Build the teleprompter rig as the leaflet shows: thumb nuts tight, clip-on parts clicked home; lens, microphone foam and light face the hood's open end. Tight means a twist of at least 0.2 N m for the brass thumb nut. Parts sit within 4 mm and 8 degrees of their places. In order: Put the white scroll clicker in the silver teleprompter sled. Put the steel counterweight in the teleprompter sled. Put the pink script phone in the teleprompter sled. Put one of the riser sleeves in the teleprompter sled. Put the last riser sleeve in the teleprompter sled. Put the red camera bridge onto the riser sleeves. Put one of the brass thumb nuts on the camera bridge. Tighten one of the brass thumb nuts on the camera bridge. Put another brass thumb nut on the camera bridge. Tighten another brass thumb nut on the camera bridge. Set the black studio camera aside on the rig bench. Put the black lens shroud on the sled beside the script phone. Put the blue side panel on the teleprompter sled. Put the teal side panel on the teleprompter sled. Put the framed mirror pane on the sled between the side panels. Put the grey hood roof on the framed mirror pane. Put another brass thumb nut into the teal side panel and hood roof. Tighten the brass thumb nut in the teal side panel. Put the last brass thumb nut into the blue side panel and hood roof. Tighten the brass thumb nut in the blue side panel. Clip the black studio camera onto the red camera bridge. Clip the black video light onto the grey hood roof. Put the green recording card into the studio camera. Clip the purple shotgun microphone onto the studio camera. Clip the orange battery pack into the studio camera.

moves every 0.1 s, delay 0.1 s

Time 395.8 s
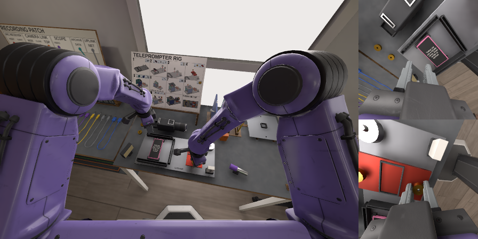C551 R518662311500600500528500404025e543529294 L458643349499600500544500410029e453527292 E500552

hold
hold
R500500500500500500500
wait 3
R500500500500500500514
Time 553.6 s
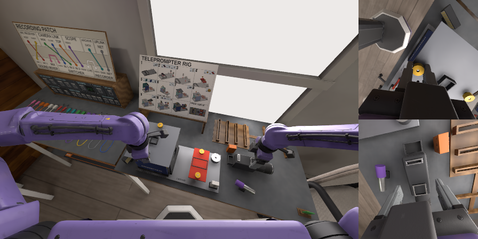C551 R588655314500600499524501597076e617536267 L465630304500600501484499599026e386555284 E500552

hold
hold
L501499499500487500500e500500500
L501499499500465500500
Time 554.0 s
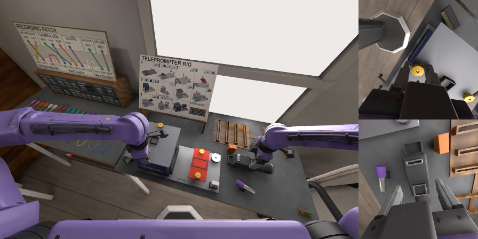C551 R588654314500600499524501597076e617536267 L465630304500600501484499599037e386555284 E500552

L500500500500444500500
L500500500500432500500e506485500
L500500500500428500500
L500499500500426500500
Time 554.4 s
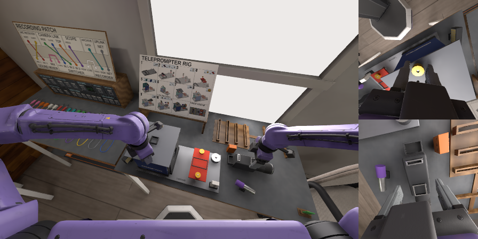C551 R588654314500600499524501597076e617536267 L465629304500600500432499573037e387552284 E500552

L500500500500426500500e506481498
L499500500500425500500
L500500500500425500500e508481498
L500500500500425500500
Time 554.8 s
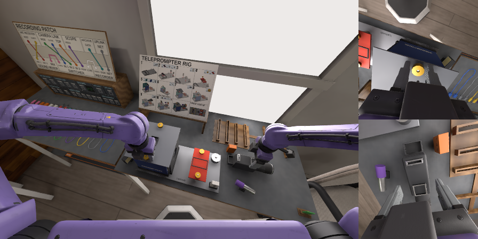C551 R588654314500600499524501597076e617536267 L465630304500600500400500499037e389546283 E500552

L500500500500426501500e511479498
L500500500500426501500
L500500500500426501500e514477497
L500499500500425500500
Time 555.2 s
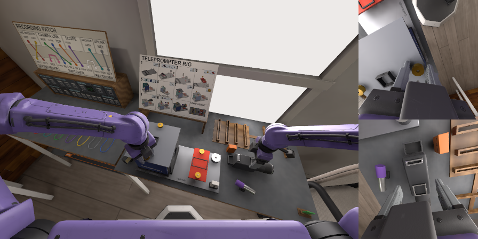C551 R588654314500600499524501597076e617536267 L465630304499600500433500425037e392539283 E500552

L500499500501425500500e515475494
L499499500501425500500
L499500499500426500500e519474493
L500500499500426500500
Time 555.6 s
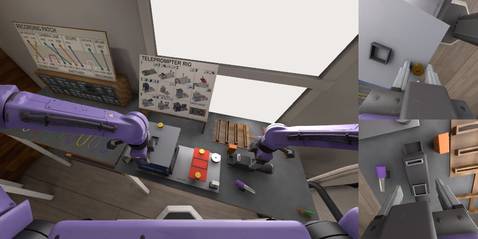C551 R588654314500600499524501597076e617536267 L465629304500600500511500401037e397531281 E500552

L500500500500426500500e525473492
L500500500500425500500
L500500500500425500500e529473489
L500500500500425500500
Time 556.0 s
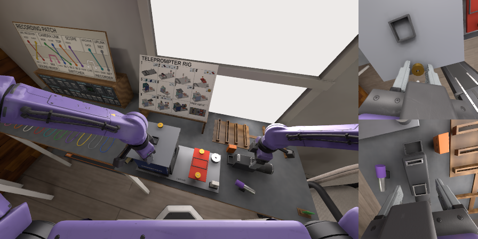C551 R588655314500600499524501597076e617536267 L465630304500600500581500441037e405522278 E500552

L500499500500438500500
L500499501500460500500e518487492
hold
hold
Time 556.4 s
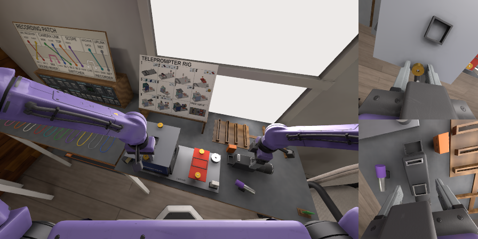C551 R588654314500600500524501597076e617536267 L465629304500600500600500501037e415514275 E500552

L499500500500499500463
hold
hold
hold
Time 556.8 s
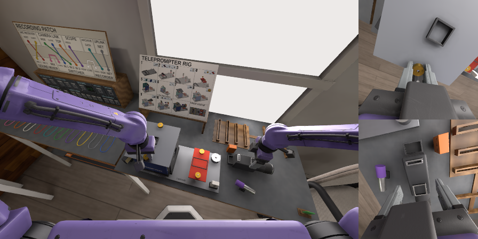C551 R588654314500600499524501597076e617536267 L465629304500600500600500504026e415514274 E500552

L500500500500513500500
L500500499500535500500
L500500499500556500500e472521511
L500500499500569500500
